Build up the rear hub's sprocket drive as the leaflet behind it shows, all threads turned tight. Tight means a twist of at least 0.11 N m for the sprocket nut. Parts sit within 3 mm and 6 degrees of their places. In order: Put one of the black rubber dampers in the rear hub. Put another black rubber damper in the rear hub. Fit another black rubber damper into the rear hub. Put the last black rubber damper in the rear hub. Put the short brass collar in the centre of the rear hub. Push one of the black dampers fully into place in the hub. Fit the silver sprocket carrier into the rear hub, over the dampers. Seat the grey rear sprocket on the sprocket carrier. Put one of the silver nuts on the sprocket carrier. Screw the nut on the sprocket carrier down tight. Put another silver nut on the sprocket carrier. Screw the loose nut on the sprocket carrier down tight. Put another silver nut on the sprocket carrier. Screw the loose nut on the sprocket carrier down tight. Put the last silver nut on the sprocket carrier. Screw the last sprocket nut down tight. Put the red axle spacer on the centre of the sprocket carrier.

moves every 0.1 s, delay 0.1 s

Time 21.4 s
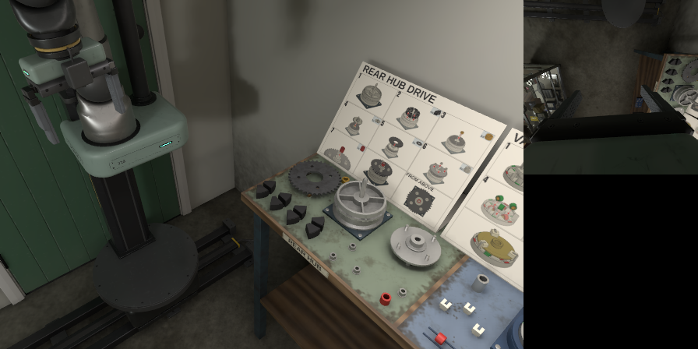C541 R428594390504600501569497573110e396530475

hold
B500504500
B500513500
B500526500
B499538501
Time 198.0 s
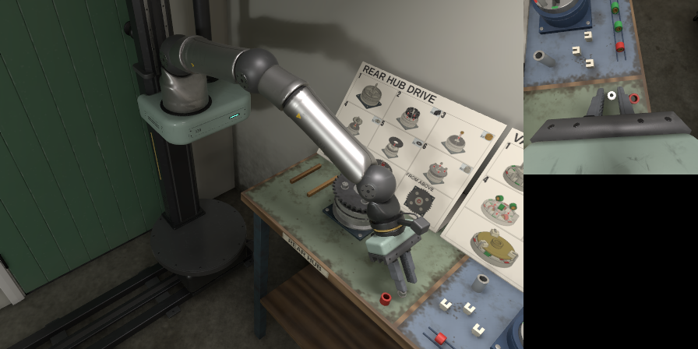C541 R579681371535582455421500439024e498601457

hold
hold
R500506500
R500511500
R500513500
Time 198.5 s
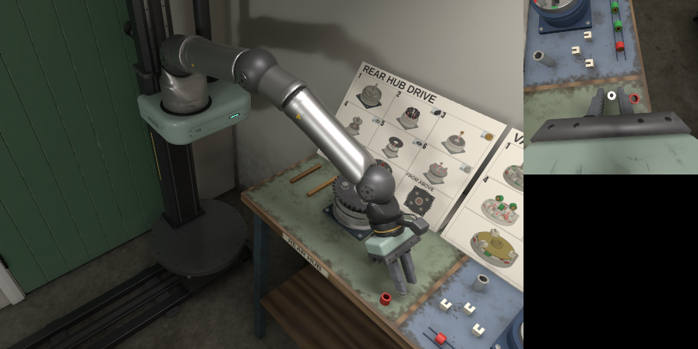C541 R579682371535582455421500439024e498601457

R500512500
R500507500
R500502500
hold
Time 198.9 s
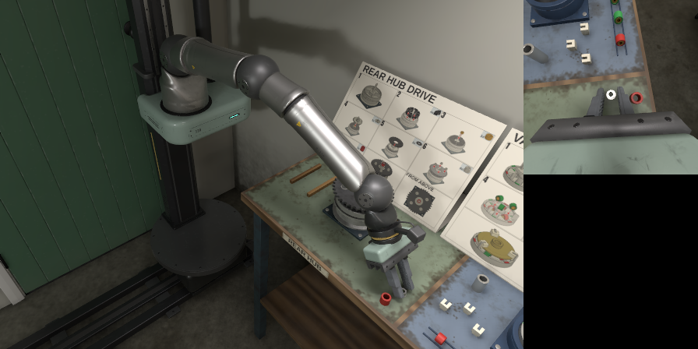C541 R579687371535582455421500439024e499604457

hold
R500500500500499500484
hold
hold
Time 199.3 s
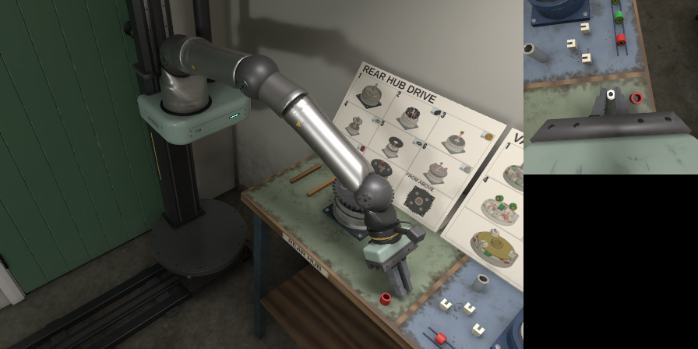C541 R579687371535582455421500438013e499604457

hold
R500499500
R500492500
R500483503
R499472515500496500500
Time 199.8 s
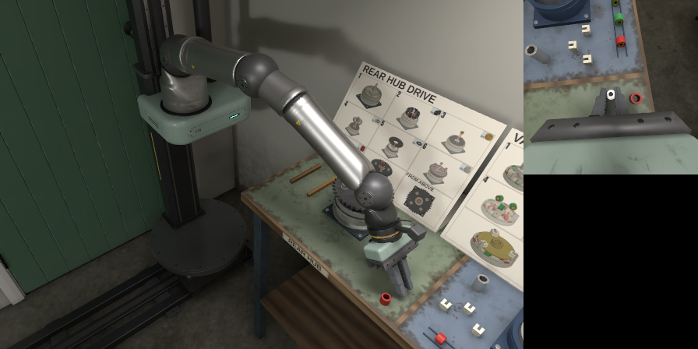C541 R579684371535582455421500438013e498603457

R499465530500492500500
R498466544500488500500
R499472555500485500500
R499475558500484501500
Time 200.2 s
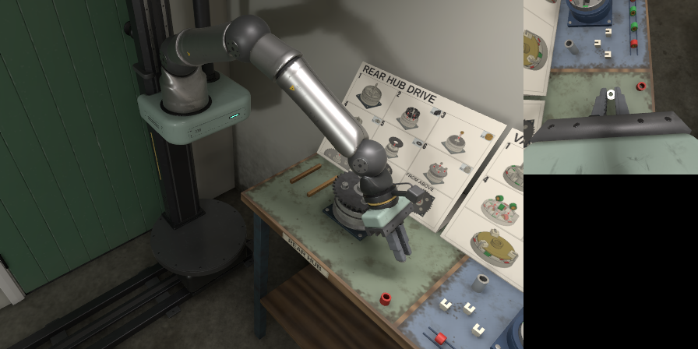C541 R578670386542582460431500428013e493584461

R499475559501484501500
R498476559501484501500e474465511
R498476559501484500500
R499478554501485500500
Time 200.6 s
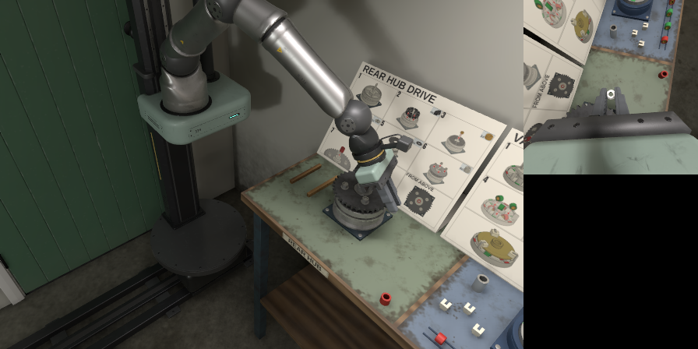C541 R578659412550582471450499413013e483565468

R500482545500487500500
R500494529500492500500
R500504514501496500500
R500506505
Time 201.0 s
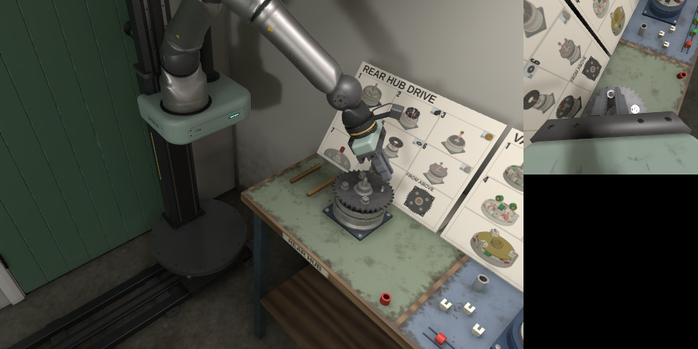C541 R577654429554582479464499407013e476556472

hold
hold
hold
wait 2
R501506499
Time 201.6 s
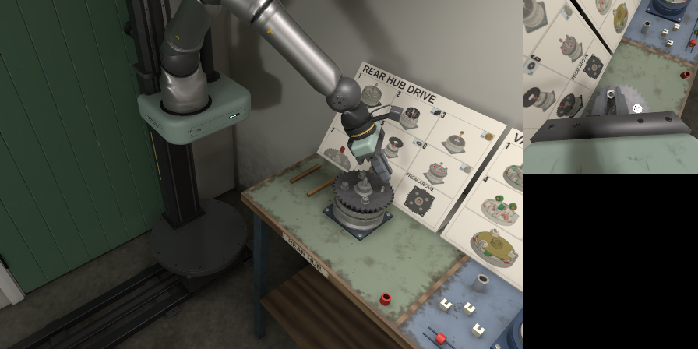C541 R577655430554582480465500406013e476557472

R502512499
R501515499
R500513499
R500511500
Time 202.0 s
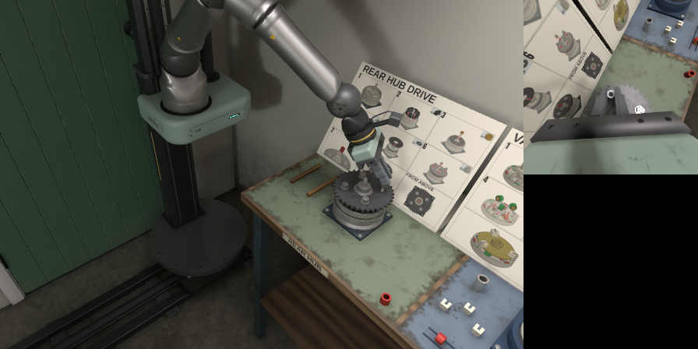C541 R578659429554582480465500406013e478559471

R501508500
R500508500
hold
hold
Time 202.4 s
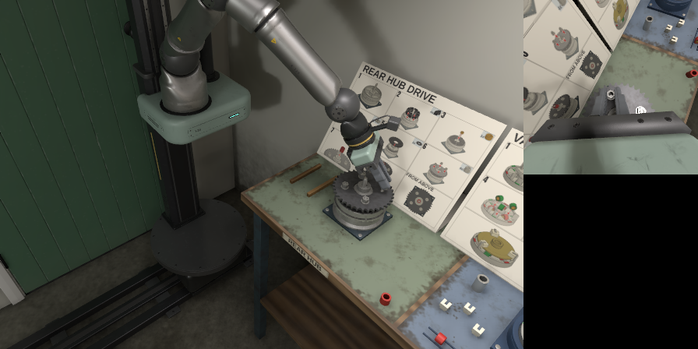C541 R578661429555581480465500406013e479559470

R499503500
R499499500500500501500
R499497500499500498500
R499497500498500495500
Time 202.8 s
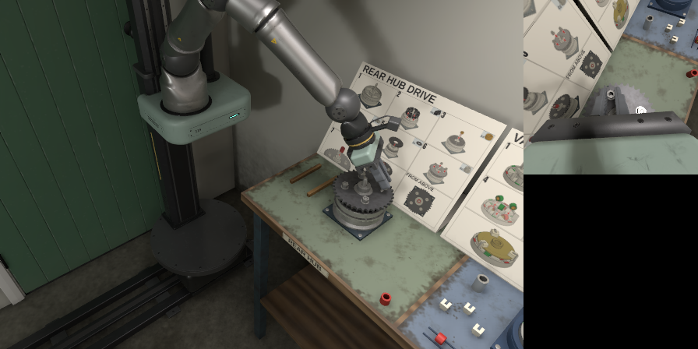C541 R578661429554581480465500406013e479559470

R499498500497500494500
R499499501498500494500
R499499501
hold
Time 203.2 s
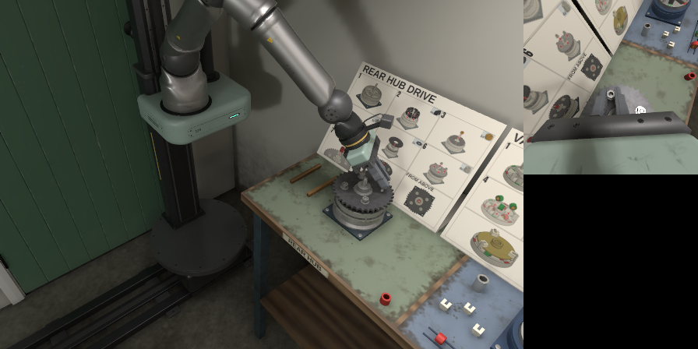C541 R577660429561576477465500406013e477558471

hold
hold
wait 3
R501500499
hold
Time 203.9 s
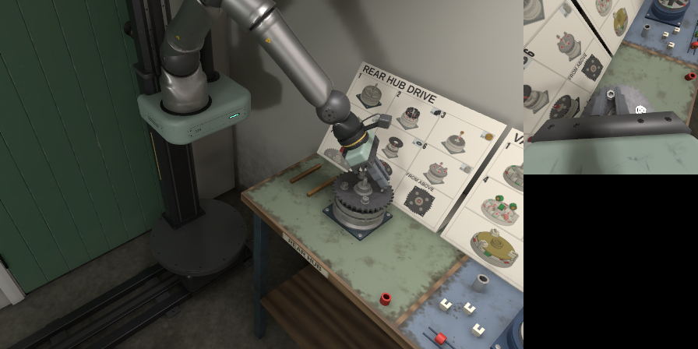C541 R577660429561576477465500406013e477558471

hold
hold
R500502501
R499504501
R499506501
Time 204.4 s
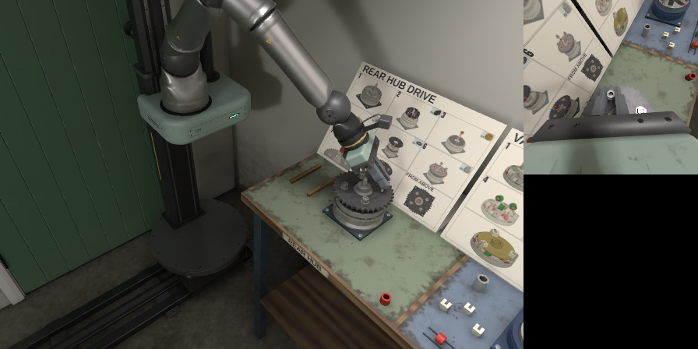C541 R577660429561576477465500406013e477558471

R500506500
hold
hold
hold
